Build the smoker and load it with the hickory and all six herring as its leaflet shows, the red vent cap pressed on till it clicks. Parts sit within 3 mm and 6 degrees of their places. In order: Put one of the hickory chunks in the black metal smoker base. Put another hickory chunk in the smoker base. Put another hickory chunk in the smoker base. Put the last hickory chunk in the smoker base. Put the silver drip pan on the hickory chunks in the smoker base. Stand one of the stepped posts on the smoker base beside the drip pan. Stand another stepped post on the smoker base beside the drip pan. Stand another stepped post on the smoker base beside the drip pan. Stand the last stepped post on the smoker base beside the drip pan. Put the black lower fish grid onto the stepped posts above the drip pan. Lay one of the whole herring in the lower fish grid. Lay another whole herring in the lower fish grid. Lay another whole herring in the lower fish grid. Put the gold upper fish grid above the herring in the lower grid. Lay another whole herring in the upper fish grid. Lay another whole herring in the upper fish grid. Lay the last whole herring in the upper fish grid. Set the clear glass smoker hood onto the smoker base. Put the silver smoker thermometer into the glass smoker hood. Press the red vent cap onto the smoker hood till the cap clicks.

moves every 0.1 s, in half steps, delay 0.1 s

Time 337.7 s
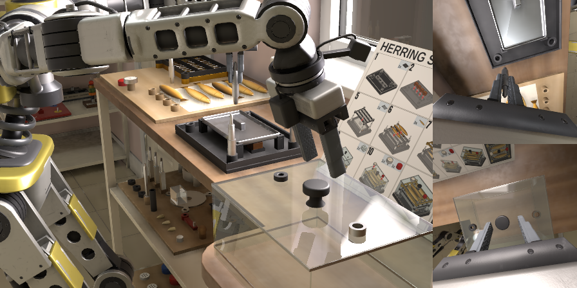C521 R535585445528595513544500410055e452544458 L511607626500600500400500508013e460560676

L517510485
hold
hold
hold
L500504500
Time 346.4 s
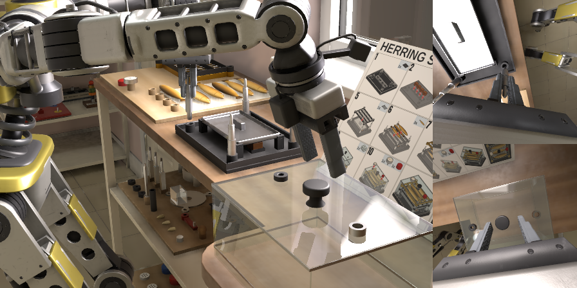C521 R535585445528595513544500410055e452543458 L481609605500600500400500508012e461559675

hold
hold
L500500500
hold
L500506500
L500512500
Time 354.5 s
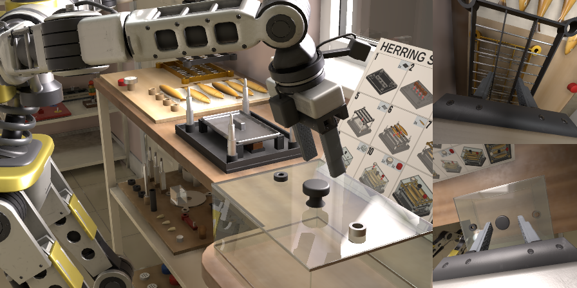C521 R535585445528595513544500410055e452544458 L481611730499600501410500456048e415561701

L519474396
L520478393
L520480393
L519482392
Re498500501 L520484393e526492494
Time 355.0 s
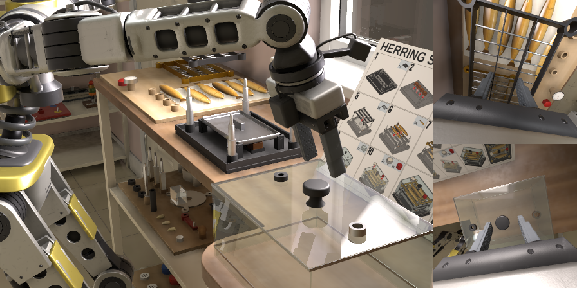C521 R535585445527595513544500410055e452544458 L486605702499600501410500456048e415560701

L520486393
L520486393499500498500
L519488392
L518486394
L518486394
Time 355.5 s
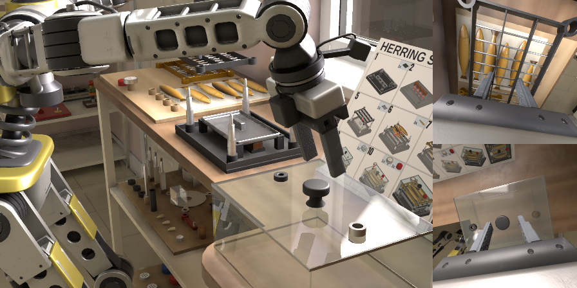C521 R535585445528595513544500410055e452543458 L492602674500600501410500456048e424559699

L520486393
L520486393
L520486393e566486462
L518486394
L518486394
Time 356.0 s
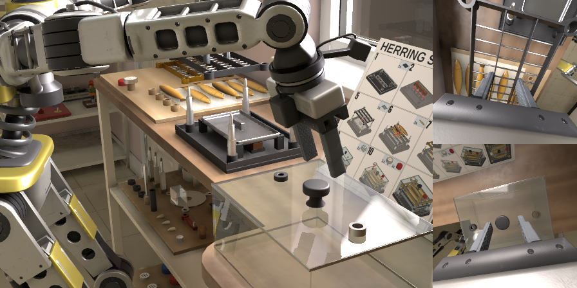C521 R535585445527595513544500410055e452543458 L498599646500600501410500456048e442557692

L518486394
L520486393
L520488393
L518490394
L518494394
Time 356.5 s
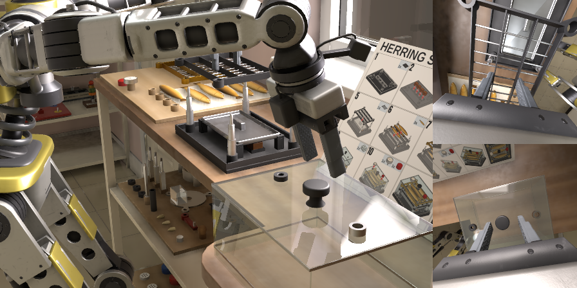C521 R535585445527595513544500410055e452543458 L504596617500600501410500456048e460554676

L519496396
L519502401e538490420
L518508410e531492424
L511516434
L506522459
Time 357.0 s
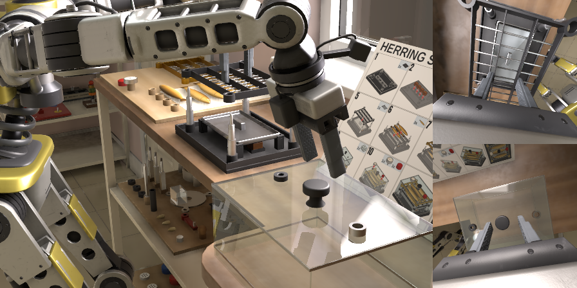C521 R535585445528595513544500410055e452544458 L510597591500600501410500456048e473552654

L503516483
hold
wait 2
L500498500
L500502500
L498508501
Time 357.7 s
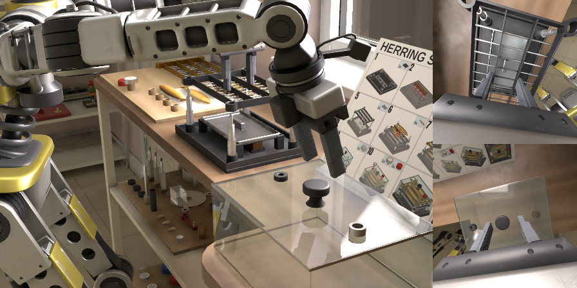C521 R535585445528595513544500410055e452544458 L510600588500600500410500456048e474554650

L498514501
L500518500
L500522500
L500524500
L500522500
